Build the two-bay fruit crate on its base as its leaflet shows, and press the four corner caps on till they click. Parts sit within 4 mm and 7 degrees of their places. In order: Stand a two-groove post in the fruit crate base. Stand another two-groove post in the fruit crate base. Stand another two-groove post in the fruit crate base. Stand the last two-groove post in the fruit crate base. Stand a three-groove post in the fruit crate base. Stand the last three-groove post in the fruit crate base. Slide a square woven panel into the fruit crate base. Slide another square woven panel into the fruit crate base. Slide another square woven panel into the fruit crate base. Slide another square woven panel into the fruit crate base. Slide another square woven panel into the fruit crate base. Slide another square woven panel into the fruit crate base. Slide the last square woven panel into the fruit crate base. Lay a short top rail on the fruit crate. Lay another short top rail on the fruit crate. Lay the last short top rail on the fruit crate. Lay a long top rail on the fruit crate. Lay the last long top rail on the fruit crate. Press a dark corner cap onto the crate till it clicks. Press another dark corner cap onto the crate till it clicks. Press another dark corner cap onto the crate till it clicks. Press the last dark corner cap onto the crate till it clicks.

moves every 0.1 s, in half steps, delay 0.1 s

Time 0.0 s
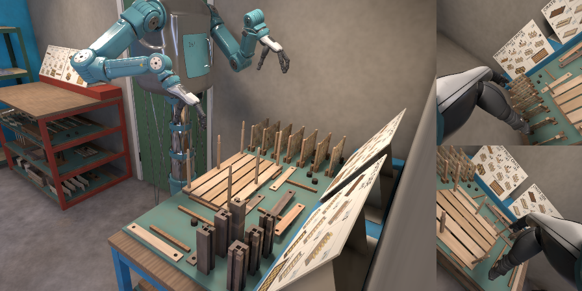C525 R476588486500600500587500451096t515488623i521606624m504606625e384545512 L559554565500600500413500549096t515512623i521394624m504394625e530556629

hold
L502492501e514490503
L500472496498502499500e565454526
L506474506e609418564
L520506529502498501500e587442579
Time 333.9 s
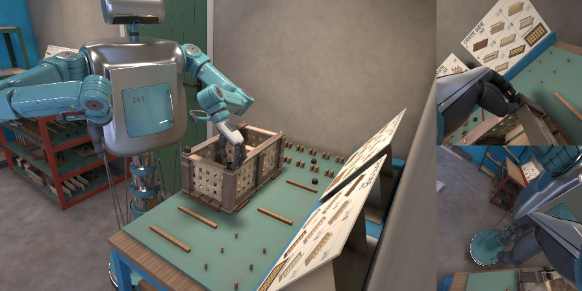C525 R414593439500600500460500592038t515520624i524573625m506573626e359553424 L512610455497600498421499561020t514471624i523436625m504437625e524583535

Lt501505501i501494501
Lt501503501i501496501
Li501499500m501499500
L500490500t500503500i500496500m501496500e505490498
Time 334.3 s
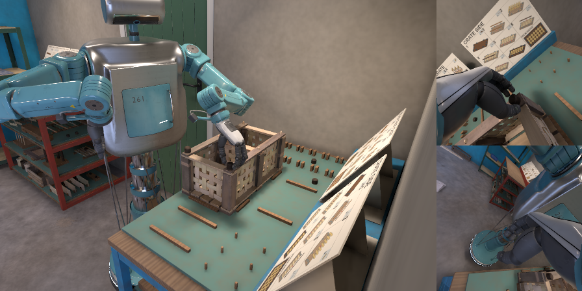C525 R414593439500600500460500592038t515520624i524573625m506573626e359553424 L512610455497600498421499561031t515476624i524430626m505431625e524583535

L500472500m501496500
L509454505
L526444514500498500500
L551454528500494500500
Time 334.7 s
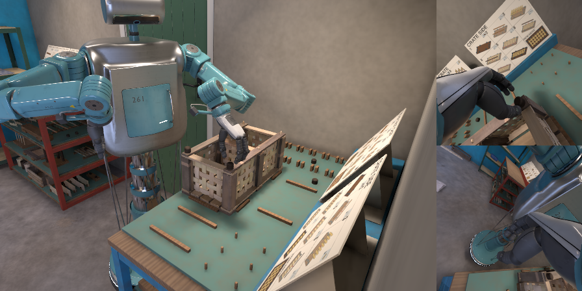C525 R414593439500600500460500592038t515520624i524573625m506573626e359553424 L513604456497600498420499561037t515479624i524427626m506427625e525580534

L575486538500490500500
L589516546503486499500
L592534548503484499500e528502565
L591540547500484500500e524502565
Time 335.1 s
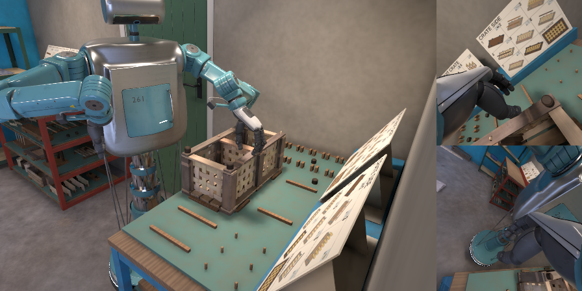C525 R414593439500600500460500592038t515520624i524573625m506573626e359553424 L529602464497600498416499554037t515479624i524427626m507427625e531578542

L589544546500484500500e517504564
L589544546501484498500e514506558
L589544546501484498500e512504554
L589544546501484498500e509502550
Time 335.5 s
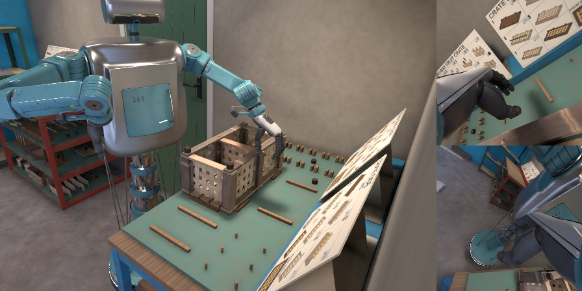C525 R414593439500600500461500592038t515520624i524573625m506573626e359553424 L547611473498600498410499544037t515479624i524427626m507427625e535578555

L589544546501486498500
L588544548501486498500
L588544548500484500500
L587544545500484500500
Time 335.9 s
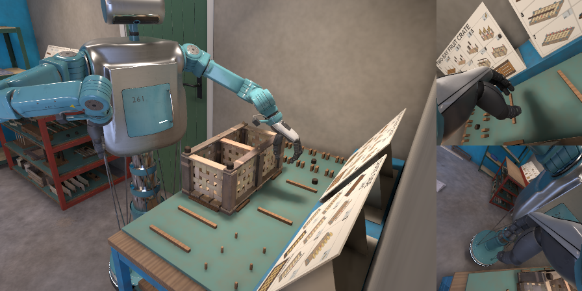C525 R414593439500600500460500592038t515520624i524573625m506573626e359553424 L566620483498600499406499534037t515479624i524427626m507427625e537579564

L587544545501484498500
L589544546501484498500
L589544546499484497500
L585546544499484497500e501498498
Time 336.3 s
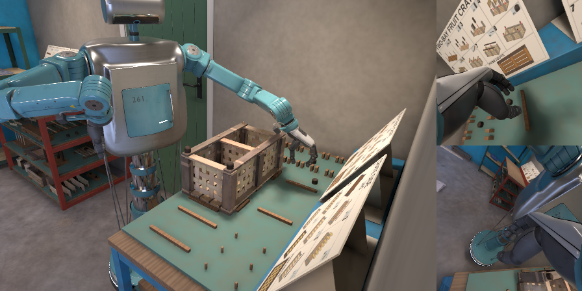C525 R414593439500600500461500592038t515520624i524573625m506573626e359553424 L584629492498600500403498523037t515479624i524427626m507427625e537579568

L577548542501486498500
L568546535501490498500
L554544527501492498500
L538540518
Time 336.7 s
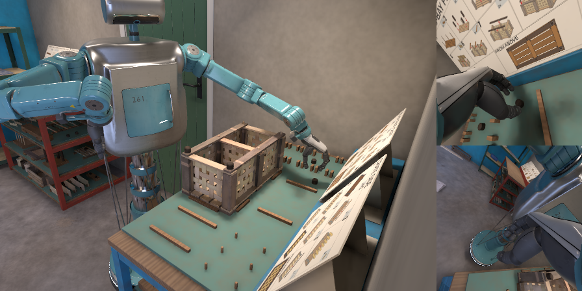C525 R414593439500600500460500592038t515520624i524573625m506573626e359553424 L600639501499600500401499514037t515479624i524427626m507427625e536579566

L522536510
L511526504
hold
hold
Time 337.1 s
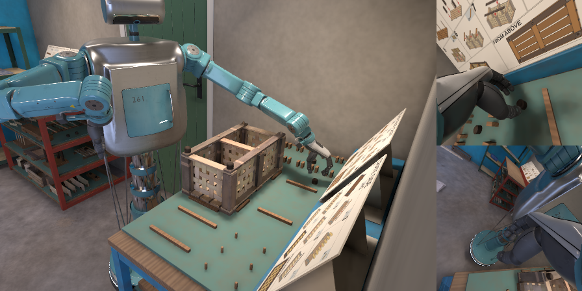C525 R414593439500600500460500592038t515520624i524573625m506573626e359553424 L604645503499600500401499513037t515479624i524427626m507427625e535581562

L498500499
hold
L500502500
L499512502
L500524504498498499500
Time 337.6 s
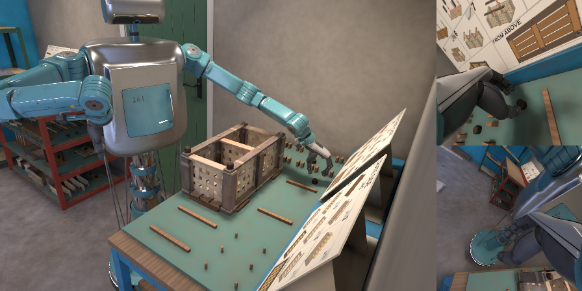C525 R414593439500600500460500592038t515520624i524573625m506573626e359553424 L604646503500600500401500513037t515479624i524427626m507427625e535581562

L500532504
L501532503t501498500i500503500m500503500
L500530500t501494499i500503499m500502499
L500524500t500498500i500503500m500502500
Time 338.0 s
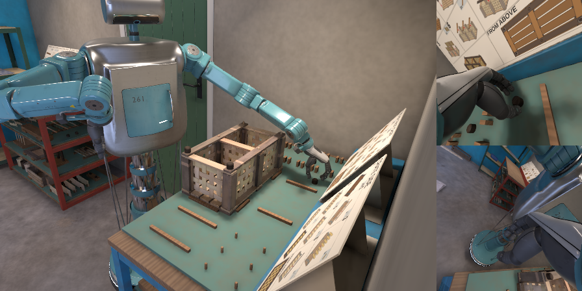C525 R414593439500600500460500592038t515520624i524573625m506573626e359553424 L604652504500600499401500512035t515478624i524428626m507428625e534583560

L500516500t500495500i500503500m500502500
L500510500t501491498i500505499m500504499
L500506500t500501500i500499500m500500501
L500502500i500498500
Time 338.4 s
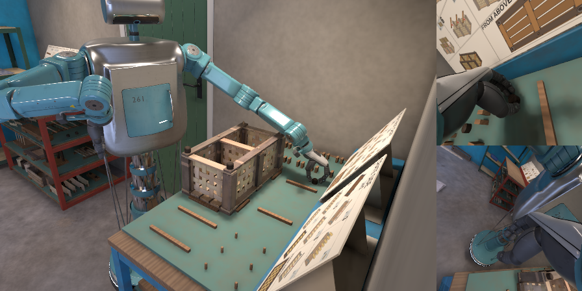C525 R414593439500600500460500592038t515520624i524573625m506573626e359553424 L604655504500600499401500512026t515472624i524432625m506431625e533584558

hold
Lt500499501i500502501m500503500
Lt500496500i500504500m500506499
Lt500495500i500505500m500506499
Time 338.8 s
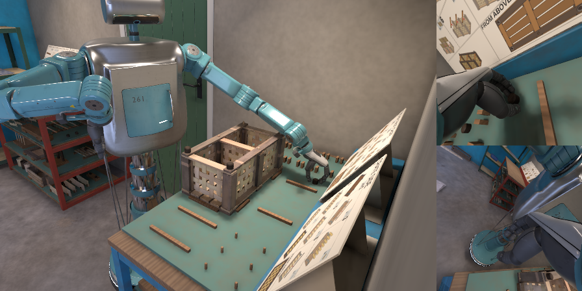C525 R414593439500600500460500592038t515520624i524573625m506573626e359553424 L604655504500600499401500512030t515475624i524430625m507431626e533584558

Lt500495500i500506500m500506500
Lt500496500i500505500m500505500
Lt500501500i500506500m500502500
Lt500494498i500504498m500503498
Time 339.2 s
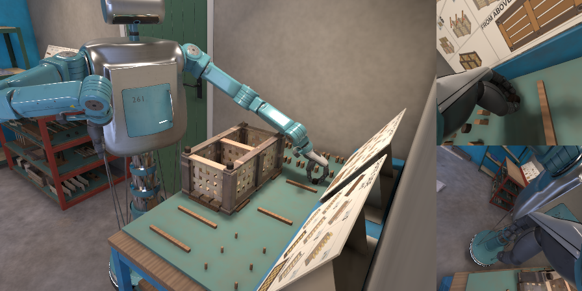C525 R414593439500600500460500592038t515520624i524573625m506573626e359553424 L604655504500600499401500512019t515471625i524437626m507438626e533584558

Lt502479493i499509497m499509496
Lt504467486i498514494m499514493
Lt504465485i497516494m499515493
L500496500i496517493m499516492
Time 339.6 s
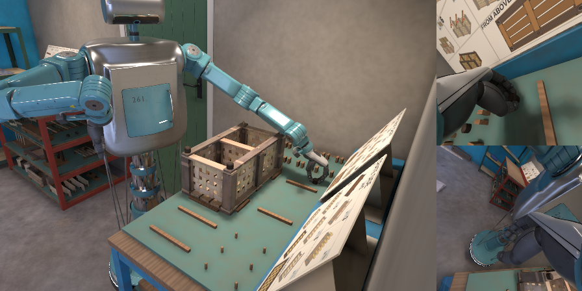C525 R414593439500600500460500592038t515520624i524573625m506573626e359553424 L604655504500600499401500512014t515468623i525439625m506439625e533584558

L500478500
L496458503500498500500t504468485
L484436512500492500500
L470420525500486500500e520476568
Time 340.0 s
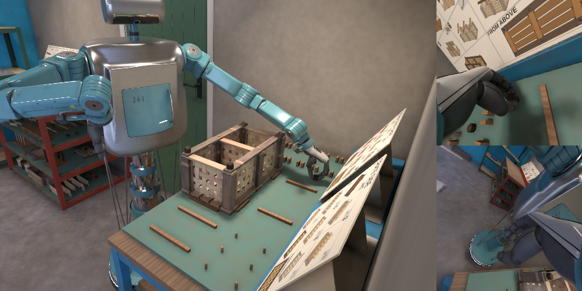C525 R414593439500600500460500592038t515520624i524573625m506573626e359553424 L604650504500600499401500511014t515467624i523438625m505439625e534583561

L458412536502478501500
L447410542501474503500
L441412545501472503500
L437412548501472503500
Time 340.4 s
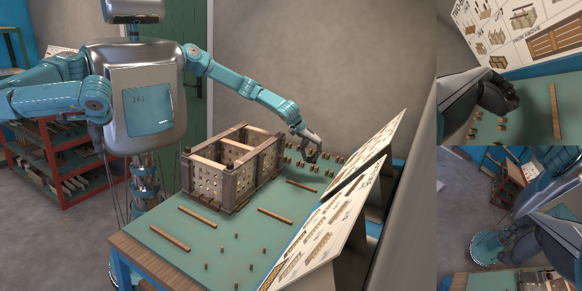C525 R414593439500600500460500592038t515520624i524573625m506573626e359553424 L595631511501600499400501496014t515467624i523438625m505439625e537578575

L437414548501472503500
L437414548501472503500
L440418547502472501500
L441424545502472501500e506468526
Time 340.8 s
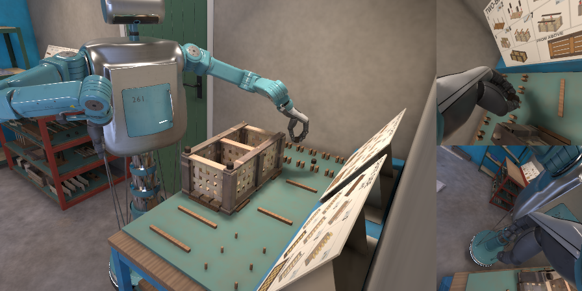C525 R414593439500600500461500592038t515520624i524573625m506573626e359553424 L582614521501600499403500476014t515467624i523438625m505439625e538573586

L447436542501476503500
L455452537501482503500t503469486
L465476527501490503500
L474498518
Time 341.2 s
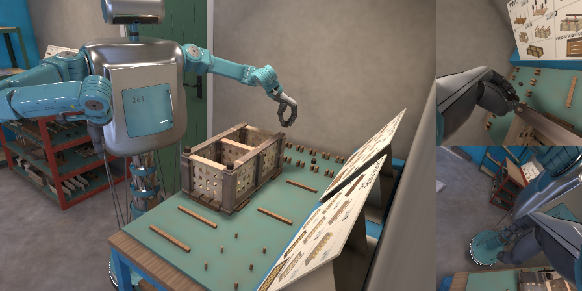C525 R414593439500600500460500592038t515520624i524573625m506573626e359553424 L572602529501600499407500462014t515467624i523438625m505439625e539567591

L488506509
L496504503502498501500
hold
hold
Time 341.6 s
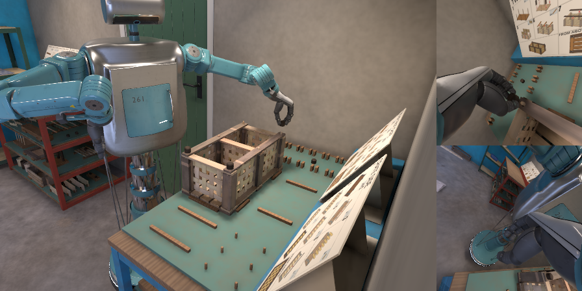C525 R414593439500600500460500592038t515520624i524573625m506573626e359553424 L569602531500600499408500461014t515467624i523438625m505439625e539566593

hold
L500506500
L500512500499502497500
L499516497t502469486i498518493
L499516497499500497500
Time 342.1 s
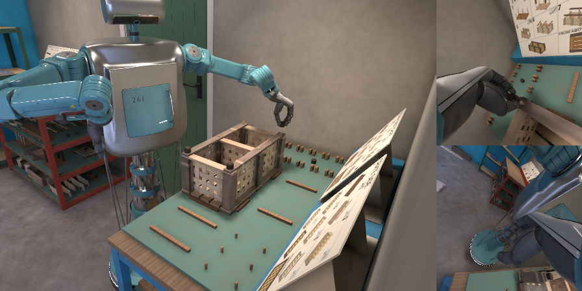C525 R414593439500600500460500592038t515520624i524573625m506573626e359553424 L569604531501600500408500461014t515467624i523438625m505439625e539567593

L499516497499500497500
L500518500
L500516500
L500512500
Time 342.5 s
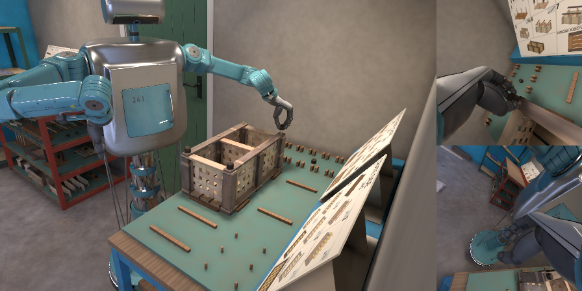C525 R414593439500600500460500592038t515520624i524573625m506573626e359553424 L569607531502600499408502462013t514467623i525440625m505439625e538568594

L500510500
L500512500
L500512500
L500510500
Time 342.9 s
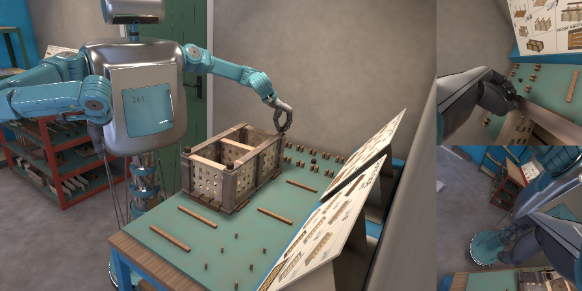C525 R414593439500600500460500592038t515520624i524573625m506573626e359553424 L569609531502600499408502462013t514467623i525440625m505439625e538569594

hold
hold
hold
L502506501
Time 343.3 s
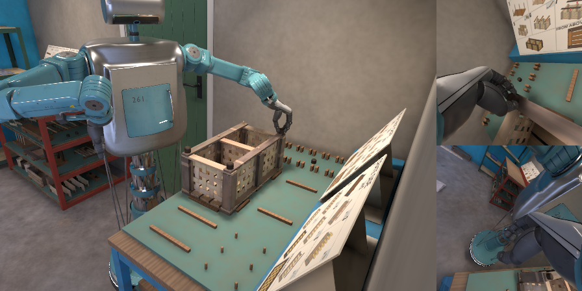C525 R414593439500600500460500592038t515520624i524573625m506573626e359553424 L569611531502600499408502462013t514467623i525440625m505438625e538569594

L502512501
L502514501
L500514500
L500514500
